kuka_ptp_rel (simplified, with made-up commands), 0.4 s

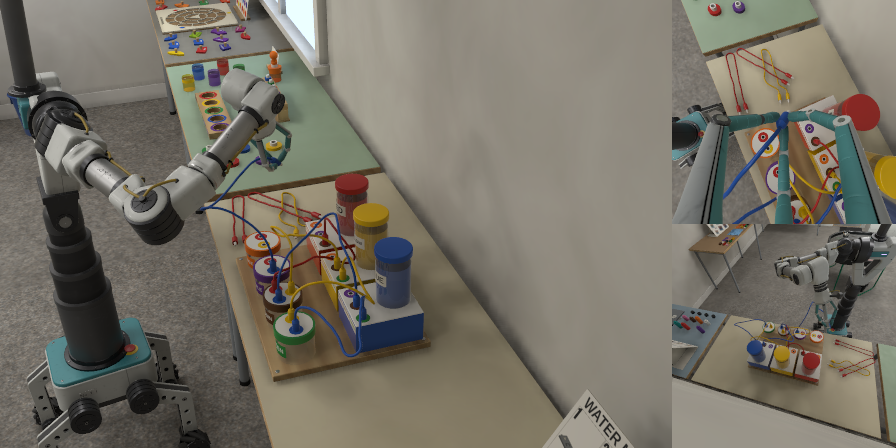R joints 61 74 -36 107 -83 86 -88, 526 -290 311, 34 35 -87, 50 -85 -15, 13, tips 0 -13 197, 11 7 197, -10 6 197. Torso joints 311. Base. Camera -43 -1940 1224, 34 77 -54, 91 -42 -3

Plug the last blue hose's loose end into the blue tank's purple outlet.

PTP_REL {A1 -0.12, A2 5.38, A3 0.73, A4 -2.99, A5 -0.92, A6 0.87, A7 25.74}
GRIP(0.5)
SET_index({index_x 1.1, index_y 0.0, index_z 0.1})
SET_middle({middle_x -0.2, middle_y -1.3, middle_z 0.0})
